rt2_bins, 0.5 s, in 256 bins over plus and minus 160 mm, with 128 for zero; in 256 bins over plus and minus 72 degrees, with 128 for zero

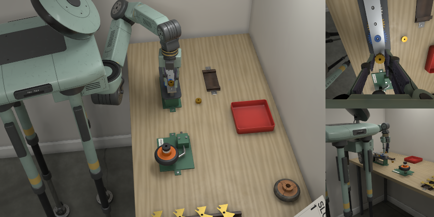R 480 -39 151, 0 0 -100, 94 -35 0, 24. Base. Camera 122 -1267 1337, 17 67 -72, 96 -29 -4

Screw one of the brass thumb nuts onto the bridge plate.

0 128 128 122 128 128 128 224 128 128 128
